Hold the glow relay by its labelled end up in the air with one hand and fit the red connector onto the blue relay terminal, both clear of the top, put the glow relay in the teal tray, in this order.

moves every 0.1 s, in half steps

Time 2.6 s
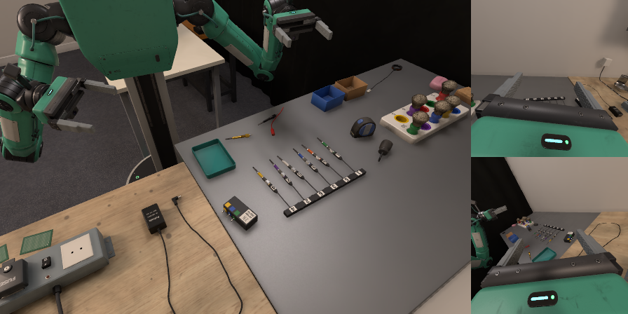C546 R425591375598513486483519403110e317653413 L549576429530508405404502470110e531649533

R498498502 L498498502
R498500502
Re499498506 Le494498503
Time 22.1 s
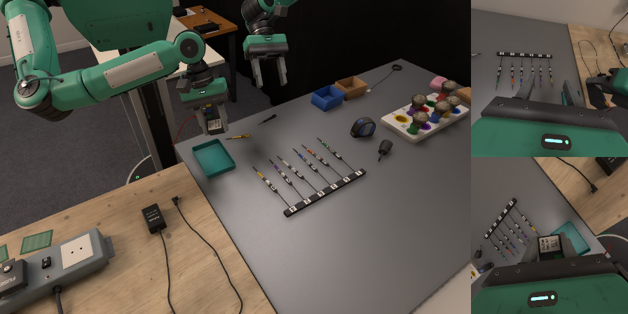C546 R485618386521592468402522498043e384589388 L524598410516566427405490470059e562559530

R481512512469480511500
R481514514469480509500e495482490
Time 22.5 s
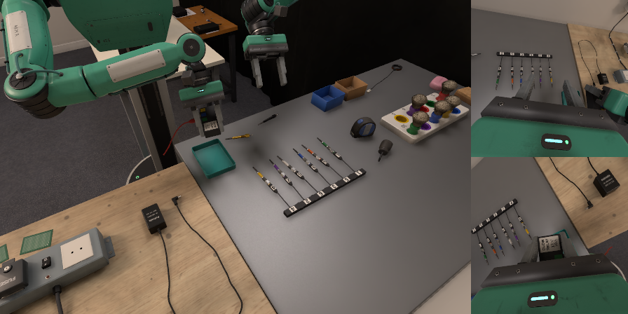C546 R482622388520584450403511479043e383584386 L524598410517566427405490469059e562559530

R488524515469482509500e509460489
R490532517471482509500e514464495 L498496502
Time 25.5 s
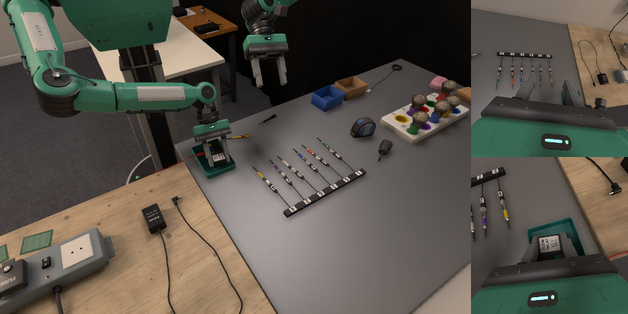C546 R485656392522574437406498465043e391588392 L524598410517566427405490469059e562559530

hold
hold
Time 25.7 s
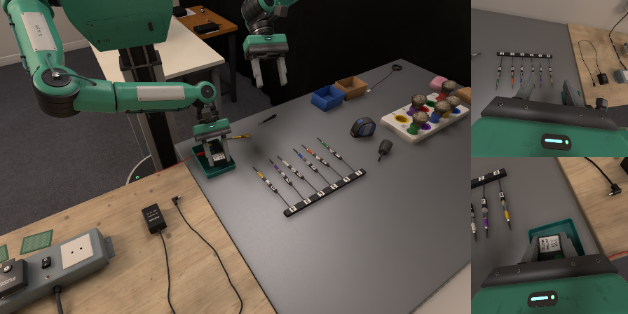C546 R485656392523574437406499465043e391588391 L524598410516566427405490469059e562559530

hold
hold
R496498502500500498510
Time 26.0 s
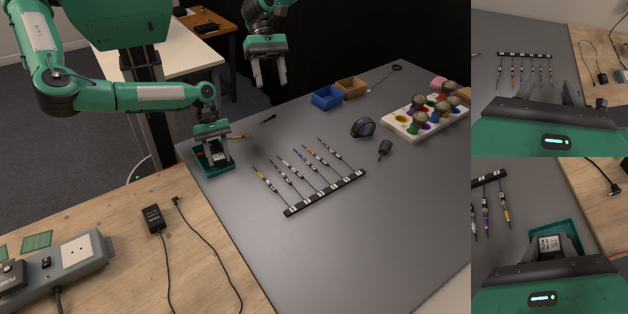C546 R485656392523574437406499465043e391588391 L524598410516566427405490469059e562559530

R496498502500500498507
hold
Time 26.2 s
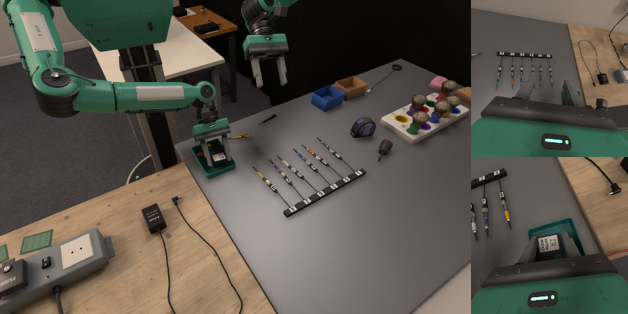C546 R485656392523574437406500465050e391588391 L524598410517566427405490469059e562559530

R498498500
hold
R498492500
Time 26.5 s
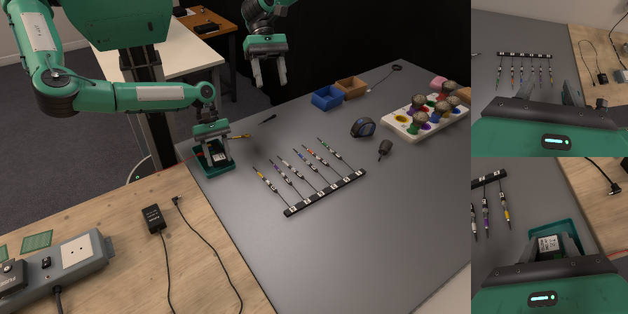C546 R485656392523574437406500465050e391588391 L524598410516566427405490469059e562559530

R498484500
R496462504
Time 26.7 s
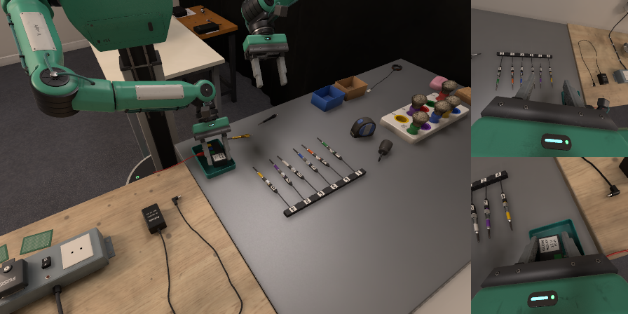C546 R485655392523574437406500465050e390587391 L524598410516566427405490469059e562559530

R495438509500500500525
R492414517
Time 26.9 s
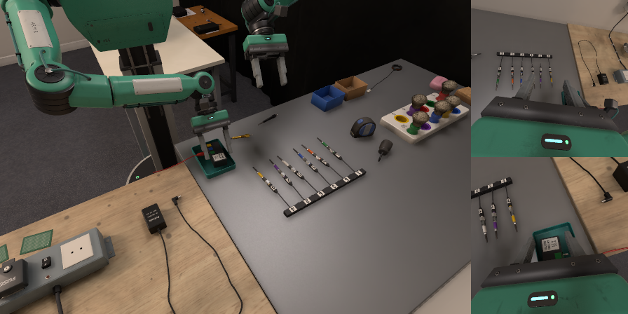C546 R485647393523574437406500465073e390584390 L524598410516566427405490469059e562559530

R489400527
R487404530
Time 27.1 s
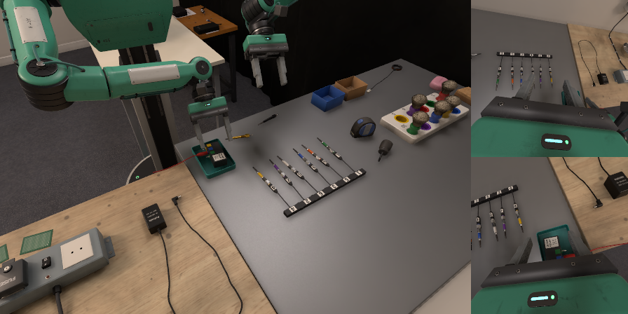C546 R484636396523574437406500465075e390580388 L524598410516566427405490470059e562559530

R489426525
R492454517
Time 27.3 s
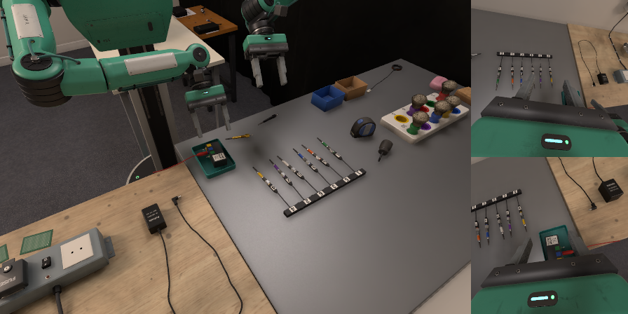C546 R483629399523574437406500465075e390577387 L524598410516566427405490470059e562559530

hold
hold
